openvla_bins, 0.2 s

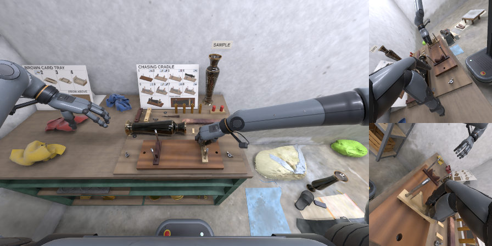R 93 98 591, -10 55 83, -99 -6 -9, 5, tips 16 35 124, 24 56 125, 6 57 124, -14 43 56. L -377 7 490, 1 69 73, -99 13 -11, 96, tips 17 13 122, 29 -106 123, 6 -107 125, -18 -107 121. Base. Head 0 47. Camera 600, 0 -68 -73

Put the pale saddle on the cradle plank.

128 136 136 128 128 128 0 128 128 128 128 128 128 128 128 128 128 128 128 128 128 128 128 128 128 255 128 128 128 128 128 128 128 128 128 128 128 128 128 128 128 128 128
